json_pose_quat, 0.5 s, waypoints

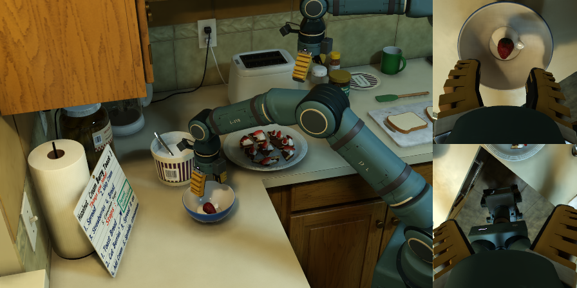R 510 -105 363, 0 0 -100, 0 -100 0, 87. L 654 198 114, 1 0 -100, -21 -98 0, 57. Camera -34 1142 1040, 47 -68 -56, -84 -55 -4
{"right": {"position": [0.510, -0.105, 0.363], "rotation": [0.000, -1.000, 0.000, 0.000], "gripper": 0.087}, "left": {"position": [0.654, 0.198, 0.114], "rotation": [0.002, 0.994, -0.107, 0.003], "gripper": 0.057}}

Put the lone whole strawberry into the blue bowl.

{"left": {"position": [0.576, 0.233, 0.173], "rotation": [0.000, 0.994, -0.106, -0.001], "gripper": 0.083}}
